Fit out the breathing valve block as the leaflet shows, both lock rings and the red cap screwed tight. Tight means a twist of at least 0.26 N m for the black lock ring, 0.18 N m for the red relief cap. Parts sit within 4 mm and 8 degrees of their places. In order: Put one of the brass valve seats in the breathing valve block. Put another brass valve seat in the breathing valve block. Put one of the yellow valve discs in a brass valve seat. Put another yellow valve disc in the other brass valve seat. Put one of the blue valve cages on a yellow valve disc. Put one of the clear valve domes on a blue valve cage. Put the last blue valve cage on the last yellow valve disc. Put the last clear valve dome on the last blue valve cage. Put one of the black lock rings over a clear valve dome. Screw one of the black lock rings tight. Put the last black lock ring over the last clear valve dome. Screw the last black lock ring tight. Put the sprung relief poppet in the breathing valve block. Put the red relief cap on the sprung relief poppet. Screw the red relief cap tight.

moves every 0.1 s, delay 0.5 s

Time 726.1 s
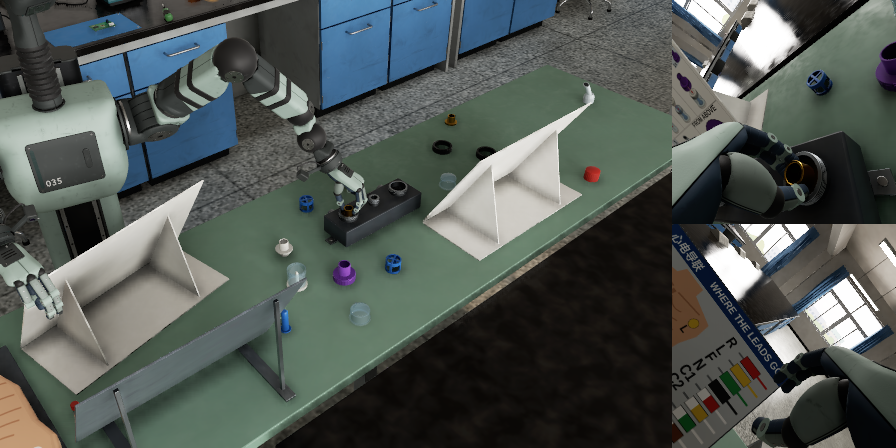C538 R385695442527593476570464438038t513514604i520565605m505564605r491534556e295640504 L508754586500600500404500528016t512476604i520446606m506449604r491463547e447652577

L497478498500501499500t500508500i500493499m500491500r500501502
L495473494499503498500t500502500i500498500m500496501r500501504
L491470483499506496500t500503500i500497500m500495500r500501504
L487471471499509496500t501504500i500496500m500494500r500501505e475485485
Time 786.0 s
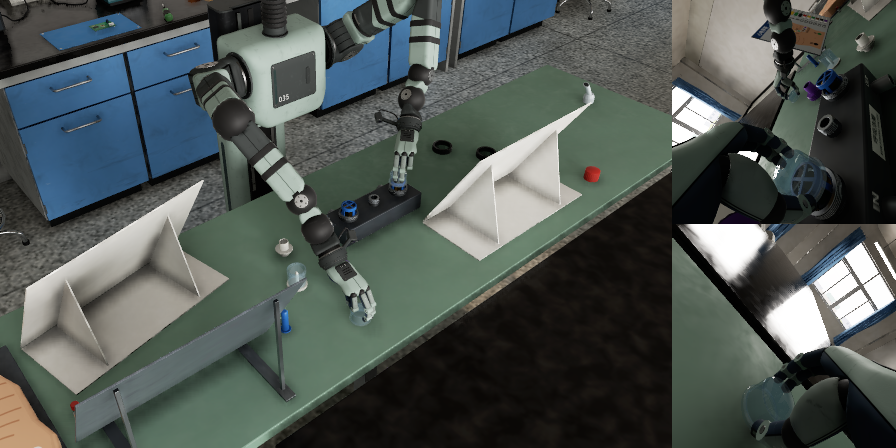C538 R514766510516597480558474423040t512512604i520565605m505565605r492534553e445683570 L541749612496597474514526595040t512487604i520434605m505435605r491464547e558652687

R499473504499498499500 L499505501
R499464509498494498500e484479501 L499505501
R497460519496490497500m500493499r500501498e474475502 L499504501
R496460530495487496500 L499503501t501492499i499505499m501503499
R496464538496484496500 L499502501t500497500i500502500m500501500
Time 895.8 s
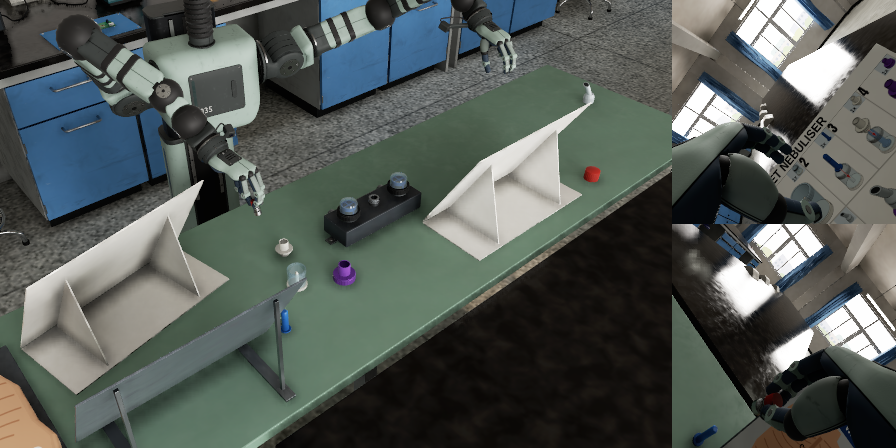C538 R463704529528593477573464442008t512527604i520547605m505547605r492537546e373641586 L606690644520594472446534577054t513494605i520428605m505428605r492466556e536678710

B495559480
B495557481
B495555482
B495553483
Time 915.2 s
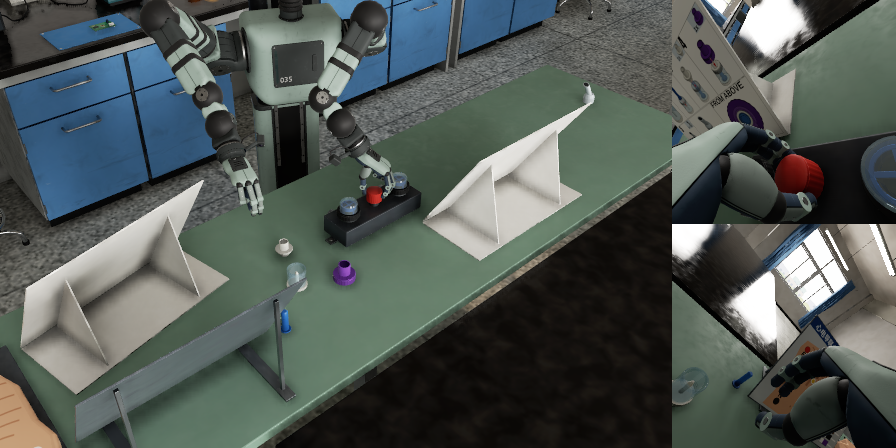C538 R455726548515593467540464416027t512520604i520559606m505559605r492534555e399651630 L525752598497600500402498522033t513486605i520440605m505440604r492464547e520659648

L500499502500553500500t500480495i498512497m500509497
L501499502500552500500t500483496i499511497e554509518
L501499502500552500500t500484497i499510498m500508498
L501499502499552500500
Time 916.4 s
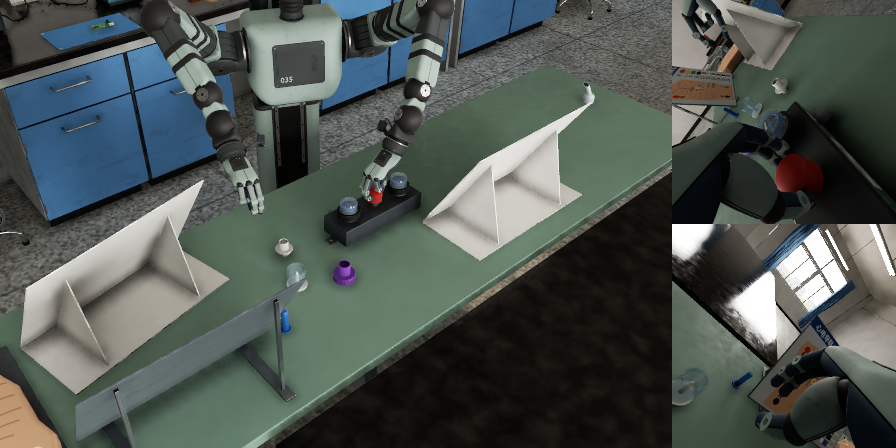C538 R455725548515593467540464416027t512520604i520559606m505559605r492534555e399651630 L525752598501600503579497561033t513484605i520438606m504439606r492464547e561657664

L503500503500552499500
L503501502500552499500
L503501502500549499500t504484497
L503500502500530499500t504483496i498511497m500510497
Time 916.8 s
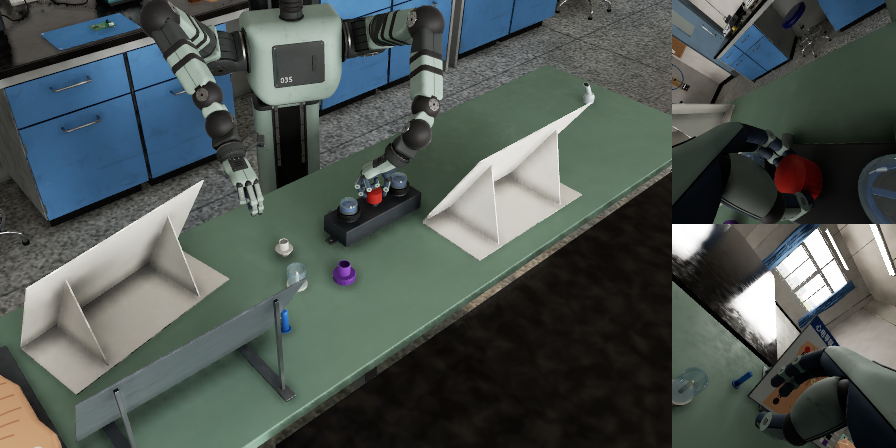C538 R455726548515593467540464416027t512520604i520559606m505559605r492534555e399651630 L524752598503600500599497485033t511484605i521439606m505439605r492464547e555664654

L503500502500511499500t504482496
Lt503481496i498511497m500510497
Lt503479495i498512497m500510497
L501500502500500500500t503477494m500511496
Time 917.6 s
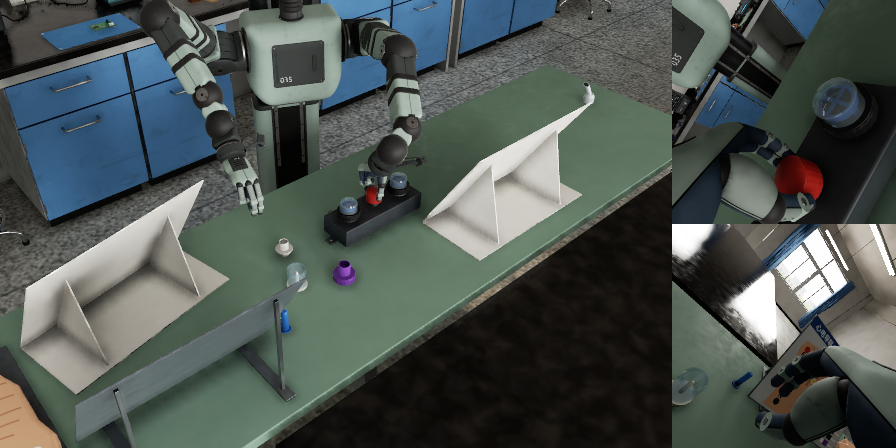C538 R455725548515593467540464416027t512520604i520559606m505559605r492534555e399651630 L524752598501600498543497410033t512485605i520440605m505440605r492464547e538678642

hold
L501500502
hold
Lt503478495m500510497
L502500502500499499500t501489499i499506499m500505499
L503500501500497499500t500500499i500499500m500500501
L503500501500497499500t500501500m500499500
L502500500500498499500i500499500
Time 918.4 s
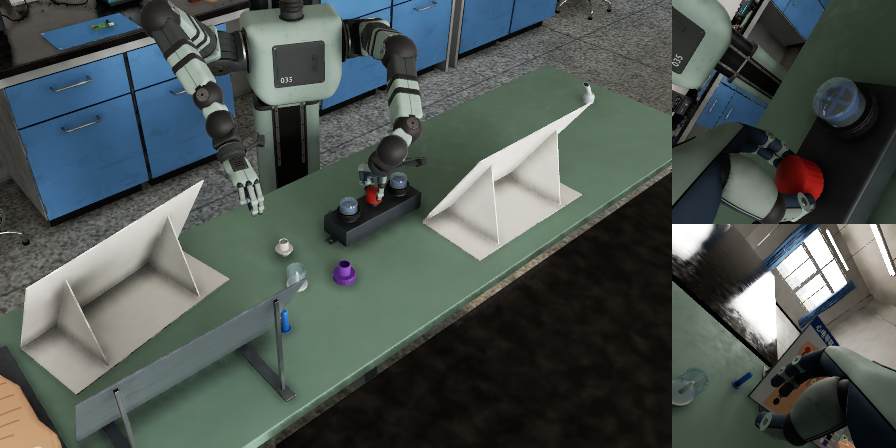C538 R455725548515593467540464416027t512520604i520559606m505559605r492534555e399651630 L524752599501600498543498410033t512485605i520440605m505440605r492464547e538678642

L501500500500489499500t501501500m500500499
L501500500499474500500i500499500m500500499
L501499500499460501500t501505500i500495500m500495500r500500501
L500498500500451501500t500505500i500491500m501492500r500501504
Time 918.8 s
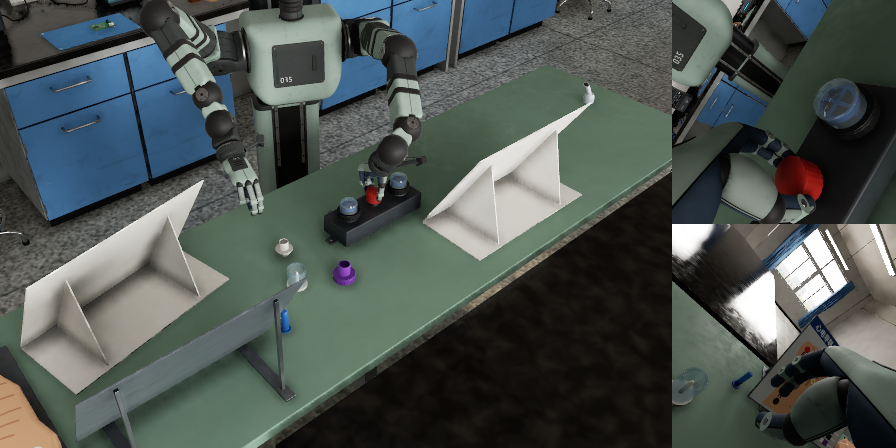C538 R455725548515593467540464416027t512520604i520559606m505559605r492534555e399651630 L524752599502600498545498411036t511487604i520439605m505439606r492464547e538678642

L500498500500446500500t500504500i500492500m501492500r500502505
L500498501500446500500i500497500m500496500r500502506
L500498502500446501500m500499500
L500499501500446501500t501500500m500501500r500500503
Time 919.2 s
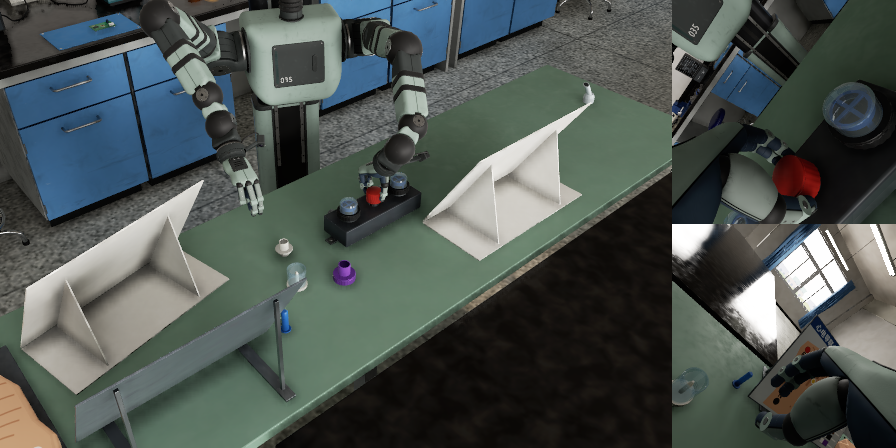C538 R455726548515593467540464416027t512520604i520559606m505559605r492534555e399651630 L525752598503600499568497426039t512488604i520436605m505436605r492464547e541676644

L500499500499447500500i500501500e516483523
L500499500499446500500t500499500m500501500r500500501
L500499501500446501500r500500501
L500498500500446501500
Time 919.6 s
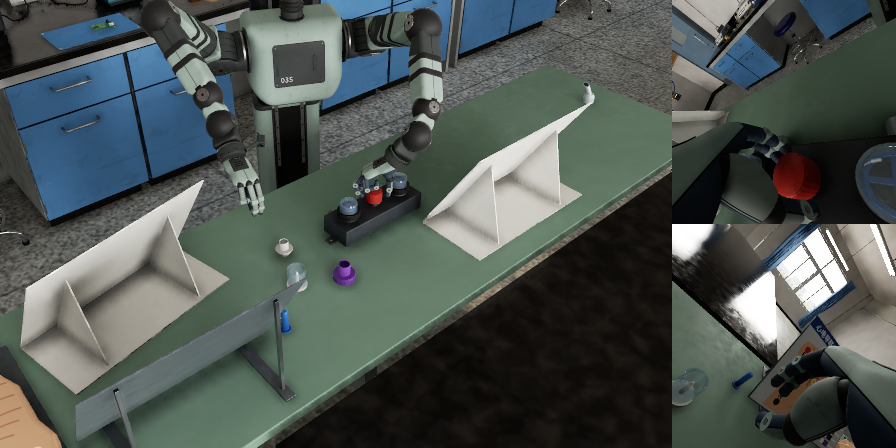C538 R456725548515593467540464416027t512520604i520559606m505559605r492534555e399651630 L525752598503600502600497499051t512492604i520429605m505428605r492466553e553665653

L499499500500447500500
L499500500500448500500
L499499500500449500500
L499499501500449500500
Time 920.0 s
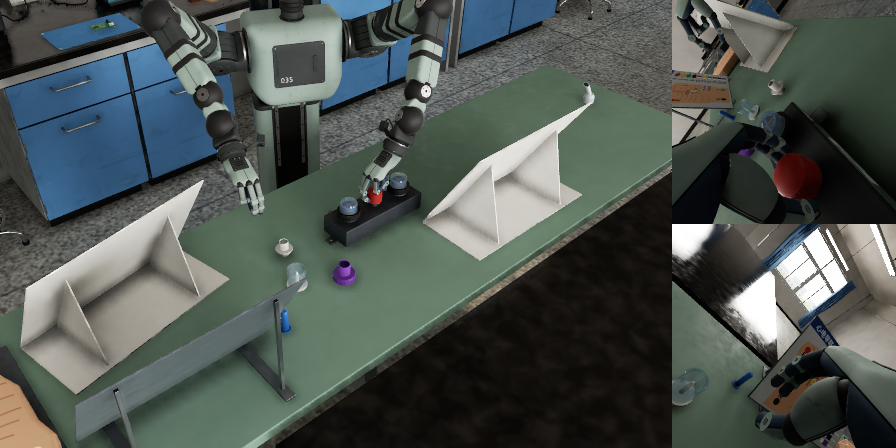C538 R456725548515593467540464416027t512520604i520559606m505559605r492534555e399651630 L525752599501600504568496574050t513492604i520430605m505429605r492466555e560657663

L499500501500448500500
L499501500500446500500
L500501501500445500500
L500501501500445501500
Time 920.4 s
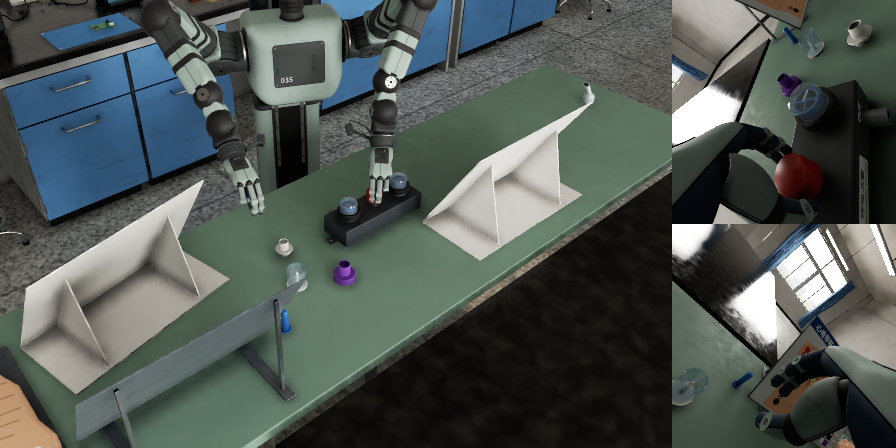C538 R456725548515593467540464416027t512520604i520559606m505559605r492534555e399651630 L525752599498600504493496600050t512492604i520430605m505429605r492466556e550650663

L500501502500455501500t500497500i500503500m500503500
L500500502501475500500t500493500i500507500m500507500
L500500502501492500500t500491500i500509500m500509500
L500500502500499500500t500496500i500505500m500505500
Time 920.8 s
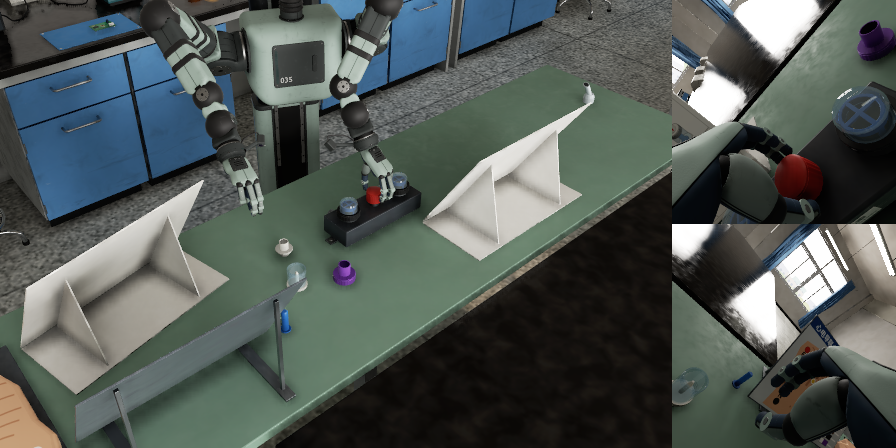C538 R455726548515593467540464416027t512520604i520559606m505559605r492534555e399651630 L525752598497600501417497556050t512492604i520430605m505429605r492466556e525653653

L500499501500506500500t500501500i500505500m500505500
L500499501500519500500t500496499i500503499m500502499e512492504
L500499501499534500500t501484497i499508499m500507498r500500498
L500499501499546500500t502474493i499512497m500511496
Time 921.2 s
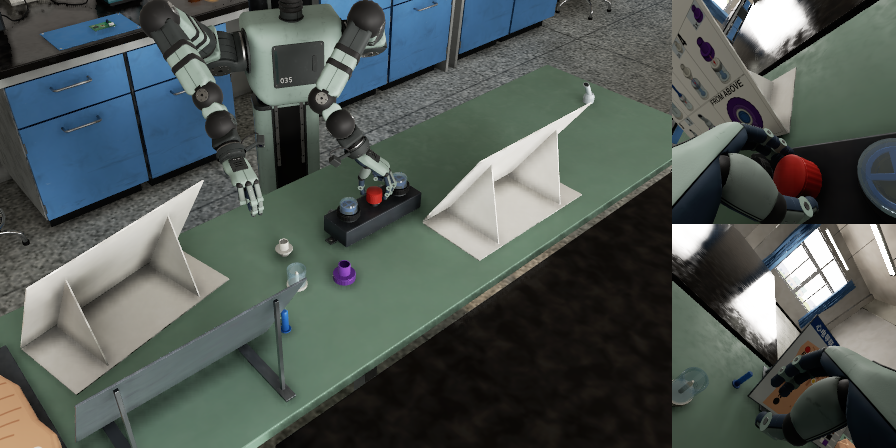C538 R455726548515593467540464416027t512520604i520559606m505559605r492534555e399651630 L525752598497600499401497516041t512487605i520435605m505434605r492466556e518659649

L500498500499552500500t502472492i498514497m500513496r500500497
L500498500499553500500t502472491i498516496m500514495
L500498500499553500500r500500498
L500498500500553499500t503473492r500500498
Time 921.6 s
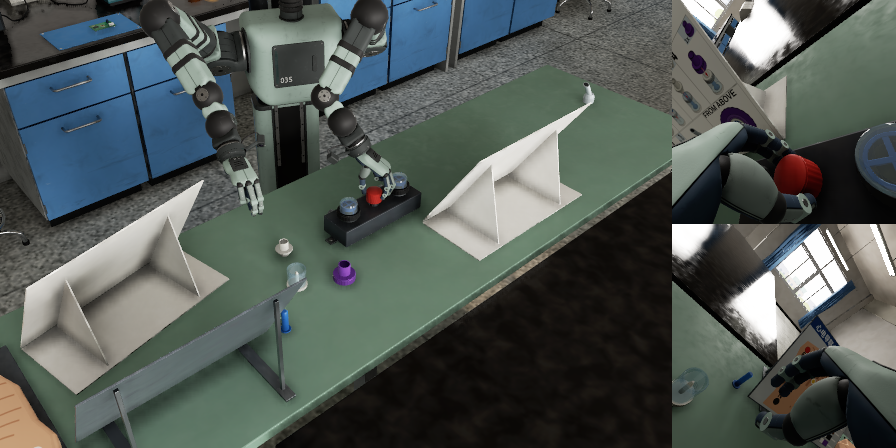C538 R455725548515593467540464416027t512520604i520559606m505559605r492534555e399651630 L525752598497600500406497535035t513485604i520438605m505438605r492466555e520657650

L501498501499552499500t503475493i499514497m499513496r500500498
L500498501499553500500t502477493i499512497m499512496r500500498
L500498501500555500500t501479494i498511497m500510497r500500498e533518506
L500498501500556499500t501481495m500509497r500499498
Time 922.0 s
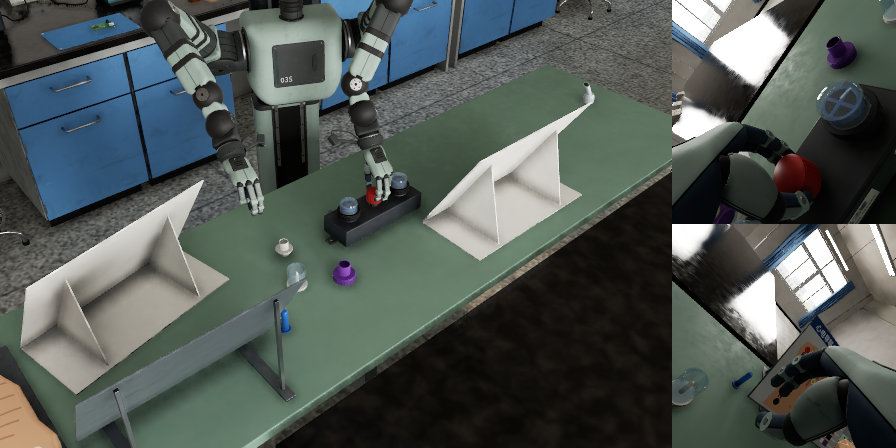C538 R455725548515593467540464416027t512520604i520559606m505559605r492534555e399651630 L525752598497600503459497591033t512483604i520438605m505438605r492466552e535649657

L500498501499555500500t500482496i499510498r500499498
L500498501499555500500
L500499501500555499500i499511498r500499499
L500499501500555499500
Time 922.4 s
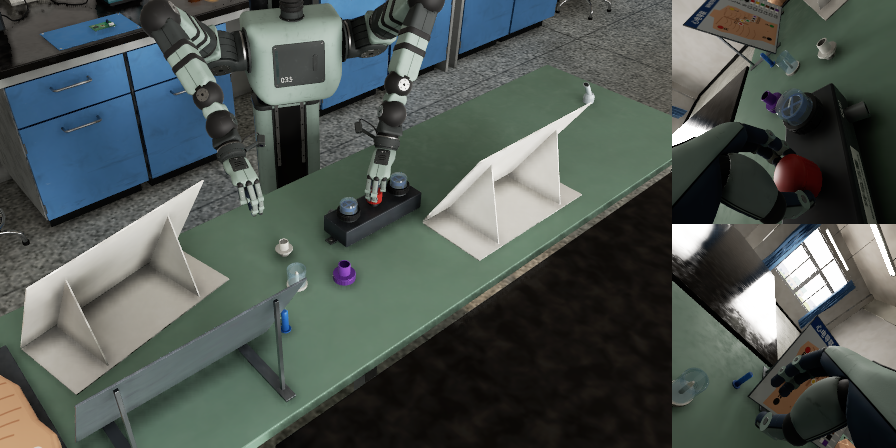C538 R456725548515593467540464416027t512520604i520559606m505559605r492534555e399651630 L525753598500600504547496588033t513483604i520438605m505439605r492466550e558654664

L500499502500555499500t500481495i498512497r500499499
L501499502500555499500t500480495m500511497
L501499502501555499500t500479494i498513497
L501500502501554499500t500478494i499514497m500512496
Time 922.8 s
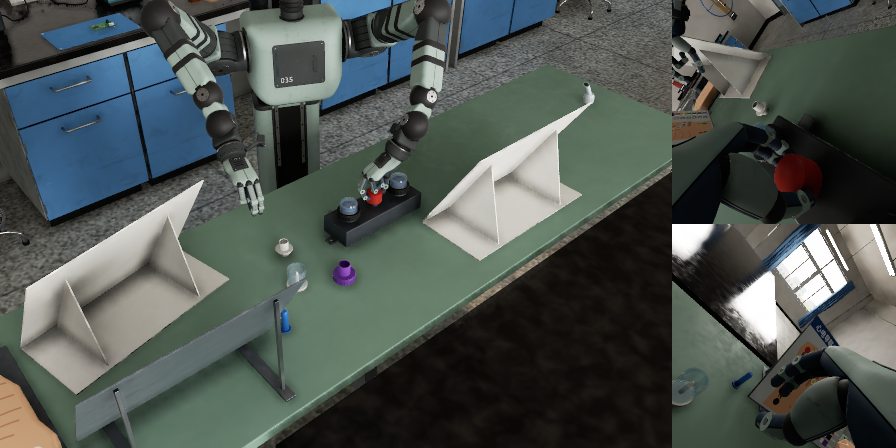C538 R456725548515593467540464416027t512520604i520559606m505559605r492534555e399651630 L525753598503600501597497524033t514483604i521438605m505438605r492465548e557661658

L501500502500546499500
L501499502500525499500t501479494
hold
hold
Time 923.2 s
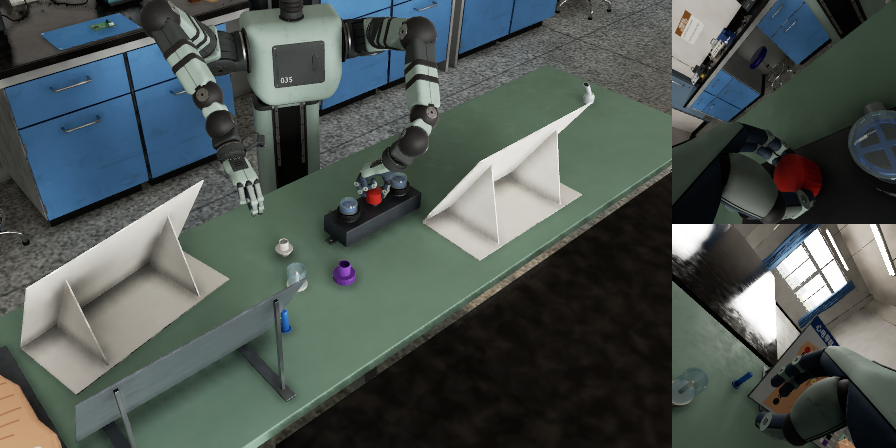C538 R455726548515593467540464416027t512520604i520559606m505559605r492534555e399651630 L525752598502600499588497453033t513483604i520437605m504438605r492464547e550669649

Lt501480495i498512497m501512496
Lt501488498i499508499m501507498
L500499502500498499500t500498500i500501500m500501500
L501499502500497499500t501500500i500499500m499500500
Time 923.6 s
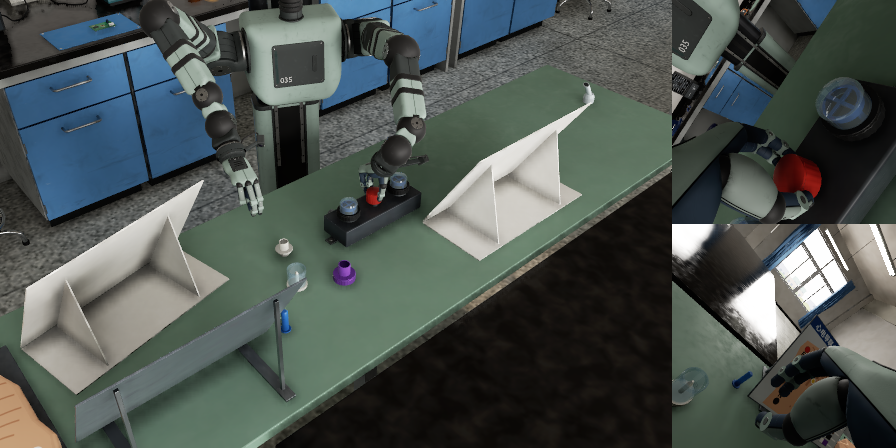C538 R455726548515593467540464416027t512520604i520559606m505559605r492534555e399651630 L525752598502600498552497414033t512483604i521438605m504438605r492464547e540678643

Lt501500500m499500500
L500500501501495499500t501500500i500499500m500499500
L499499501501484500500t501501500i500499500
L500499501500471500500t500504500i500496500m500496500
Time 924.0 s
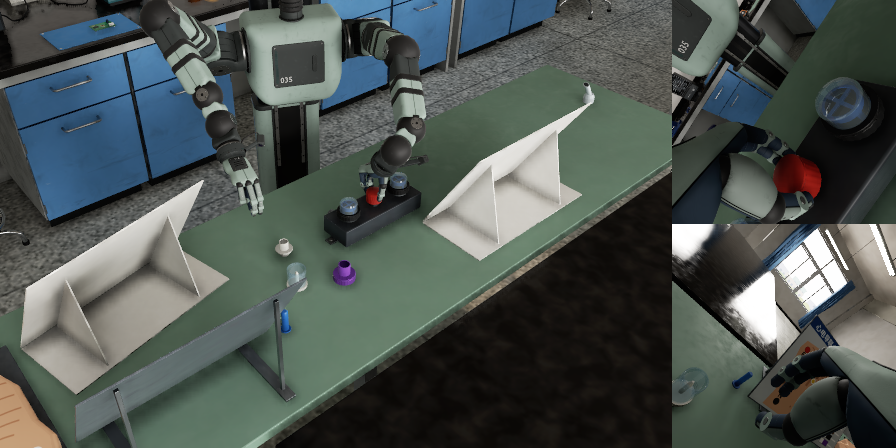C538 R455725548515593467540464416027t512520604i520559606m505559605r492534555e399651630 L525752598502600498552497414034t511483604i521438605m505437605r492464547e540678643

L501499501500459500500t501509500i500492500m500493500r500501503
L500499502500450501500t501506500i499494500r500502505
L500498502500446501500i499498500m501498500r500502506e529475524
L500498501500446500500r500501505
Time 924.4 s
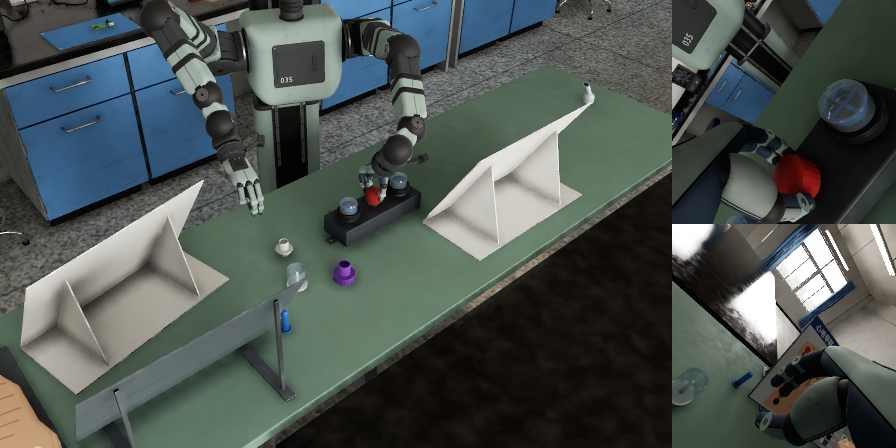C538 R455726548515593467540464416027t512520604i520559606m505559605r492534555e399651630 L525752598503600499559497419037t512485605i521436606m504435606r492464547e540678643

L500499500500446500500r500500504
L500499500499446501500
L500499500499447501500e512484520
L500499501500447500500
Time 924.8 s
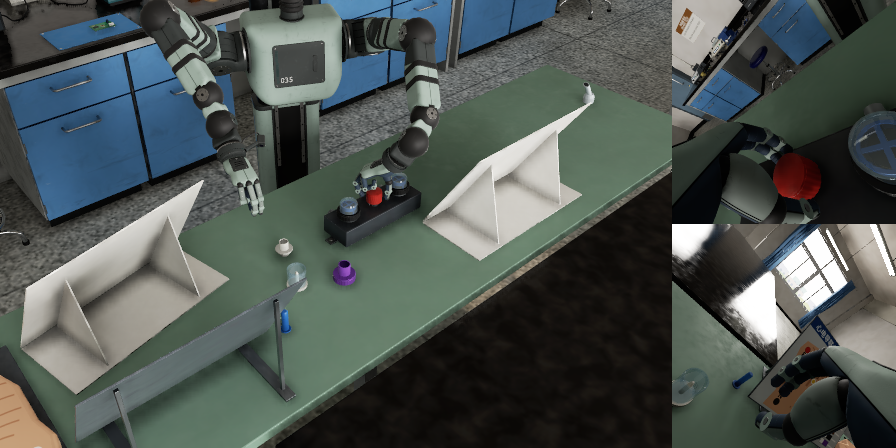C538 R456725548515593467540464416027t512520604i520559606m505559605r492534555e399651630 L525753598503600501596497473050t512492605i520429606m505429606r492466550e549670649

L500499501500446500500
L499499500500446500500
L499499500500447501500
L499499500500449501500
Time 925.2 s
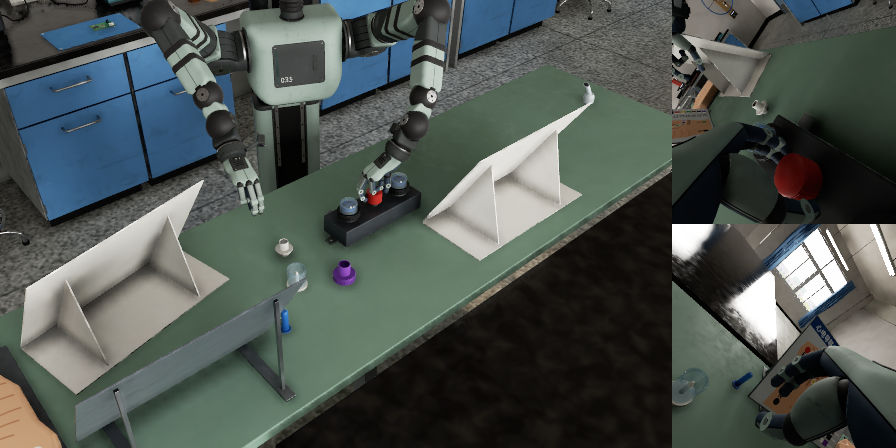C538 R456725548515593467540464416027t512520604i520559606m505559605r492534555e399651630 L525753598502600503585497553050t513492605i520430606m505430606r492466555e559659660

L499499500500449500500
L499500500500448500500e450504479
L499500501500446500500
L500501501500445500500
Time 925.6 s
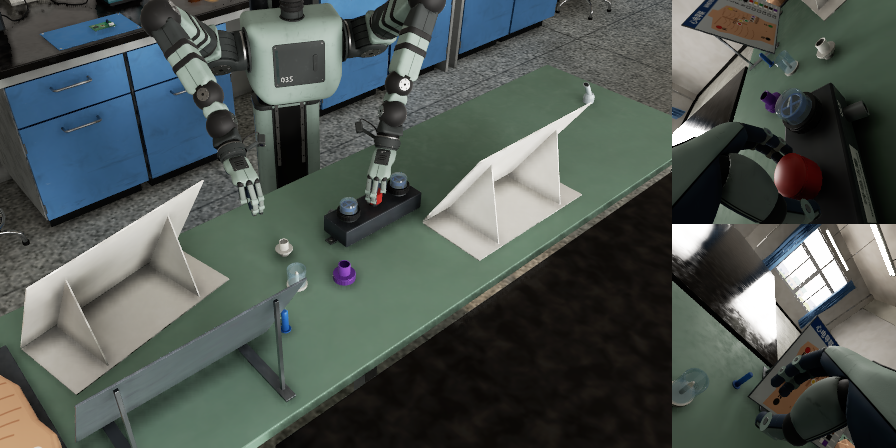C538 R456725548515593467540464416027t512520604i520559606m505559605r492534555e399651630 L525753599499600504509496600050t513492605i520430606m506430606r492466555e552650663

L500501501501446500500
L499501502501450501500t500498500i500501500m500503500
L499501502500469501500t500495500i500505500m500506500
L500500502500488500500t500491500i500508500m500509500
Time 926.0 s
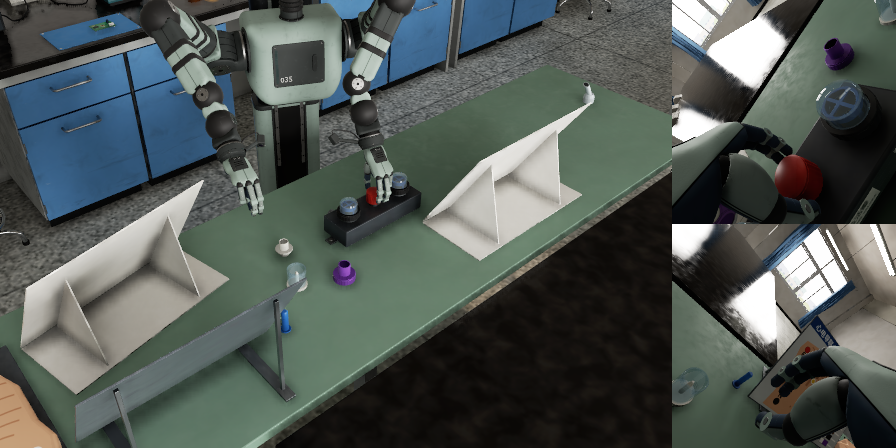C538 R455726548515593467540464416027t512520604i520559606m505559605r492534555e399651630 L525752598497600501435497576050t513492605i520430606m506430606r492466555e531651655

Lt500490500i500510500m500506500
L501500502500503500500t500496500i500505500m500506500
L500500501500516500500t500499500i500501500m500502499
L500499500500530500500t500488497i499506498m500507497r500500499
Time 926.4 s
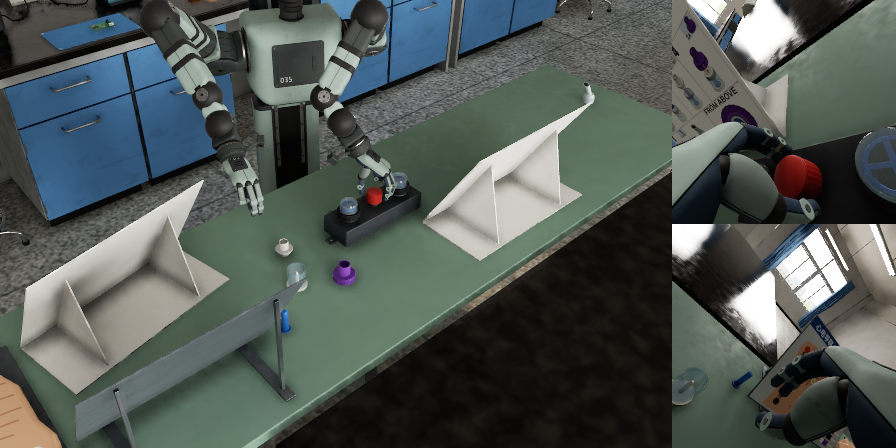C538 R455726548515593467540464416027t512520604i520559606m505559605r492534555e399651630 L524752598497600499402497520048t513491605i520430606m505431606r492466555e520658649

L500499500500542500500t501477494i499511497m499512496r500500497
L500499501499551500500t502472491i499514496m499515495
L500498501499554500500r500500498e544486517
L500498501499554500500t502472491i498514497m500515495r500500498
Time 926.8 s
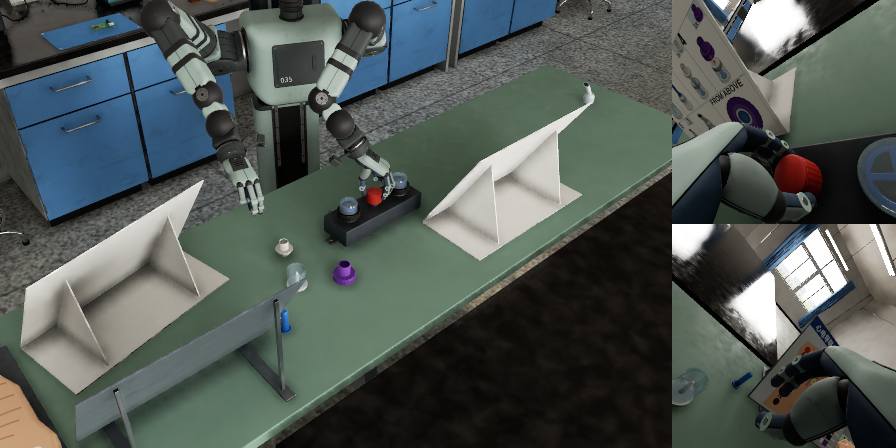C538 R455725548515593467540464416027t512520604i520559606m505559605r492534555e399651630 L525752598497600500403497525036t513486605i520437606m505438606r492466555e520658649

L500498500499553500500t502473492r500500498
L501498500499552499500t501475492i498513497m501514495r500500498
L501498500499553499500t501477494i499512498m501512496r500500498
L501498500500554500500t500480495i499511498m500511497r500500498
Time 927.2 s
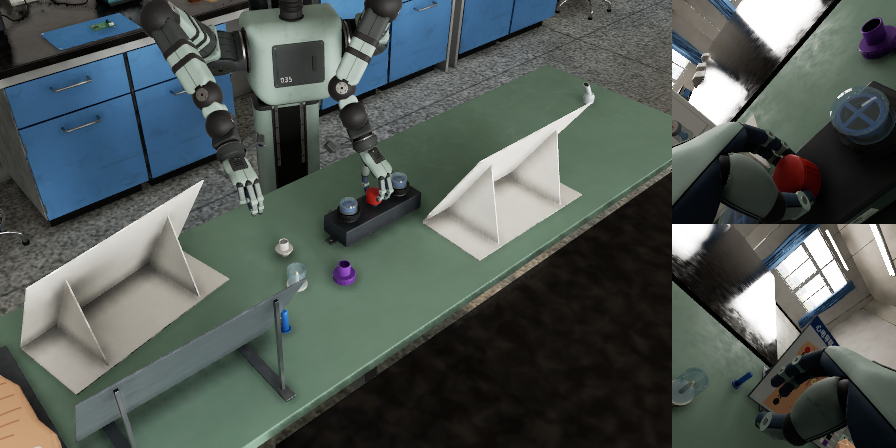C538 R455725548515593467540464416027t512520604i520559606m505559605r492534555e399651630 L525753598497600502437497577032t513483604i520439605m504438605r492466553e528651654

L500498500500555500500t499481495i499510498m500510497r500499498
L500498500499555500500t499483496i499509498
L500498500499555500500t499485496i499508498m500509497r500499499
L500499501499555499500t499486497m500508497r500499499
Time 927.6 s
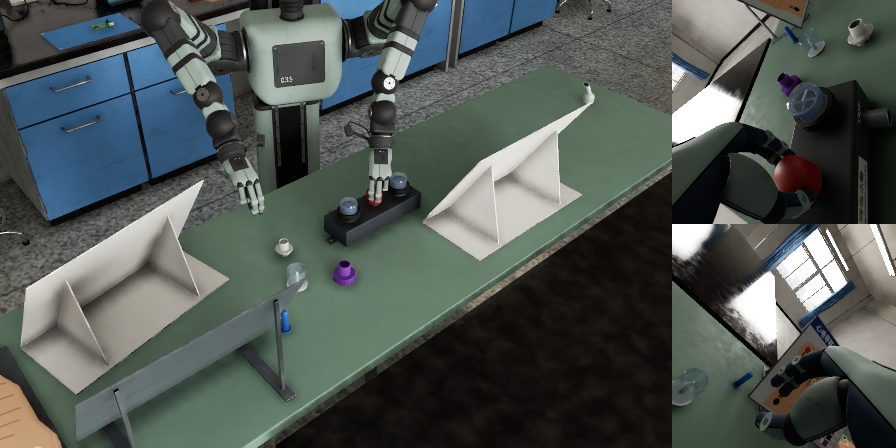C538 R456725548515593467540464416027t512520604i520559606m505559605r492534555e399651630 L525753598499600504512496599033t514484604i520439605m505439605r492466550e550650662

L500499501500555499500t499485497
L501499501500555499500t499481496i498510498m500510497r500499499
L501499501500555499500t499478494i498511497m500512496
L501499501500555499500i498512497
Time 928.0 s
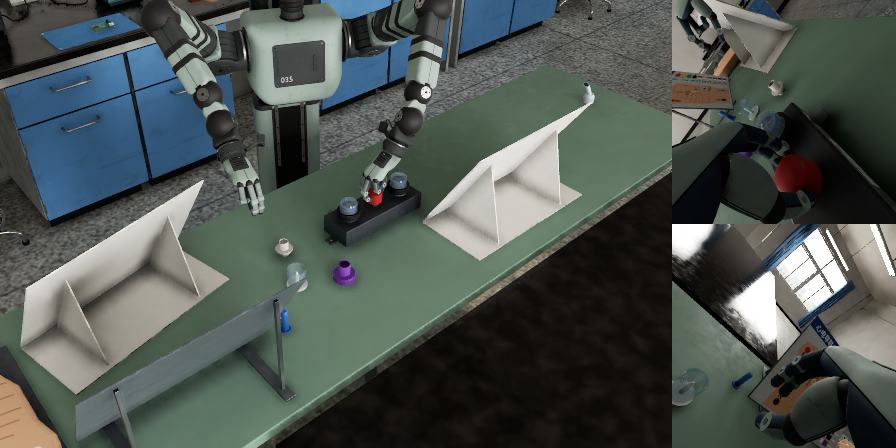C538 R456725548515593467540464416027t512520604i520559606m505559605r492534555e399651630 L524753598502600503587497549033t514484604i521439606m505439606r492465548e559659661

L501499501500554499500
L500499501500551498500
L500499501500532498500m499514495
L500499501501511499500
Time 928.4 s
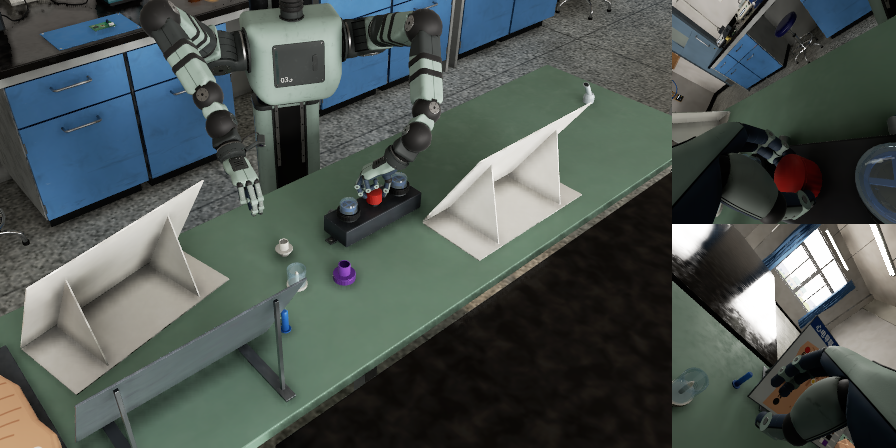C538 R455725548515593467540464416027t512520604i520559606m505559605r492534555e399651630 L524753598503600500598497478033t514483604i520438605m505438606r492464547e553666653

Lm500513496
hold
L500499501t500484496i499509498m500510497
L500499501500498499500t500495499i500503499m500504499
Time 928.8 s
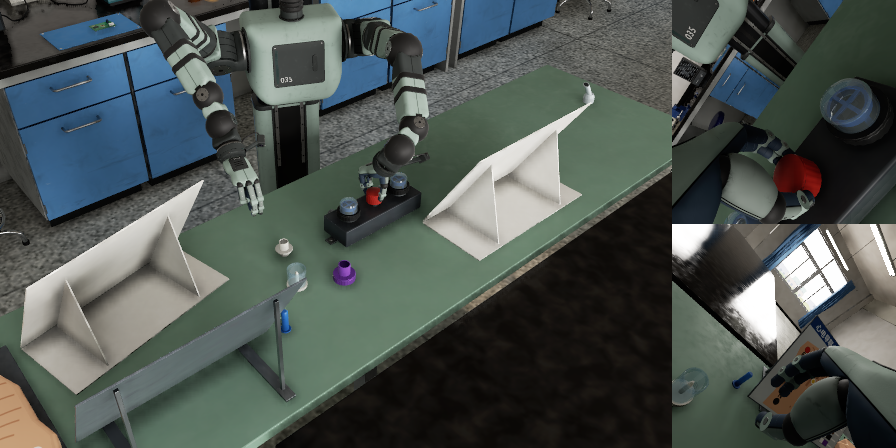C538 R455726548515593467540464416027t512520604i520559606m505559605r492534555e399651630 L525753598502600498553497415033t513483604i520438605m505438606r492464547e540678643

L500499501500497499500t501500500i500499500m499500500
Lt500501500
L500499501500497499500m499500500
L500499502500488499500t500501500i500499500m500499500
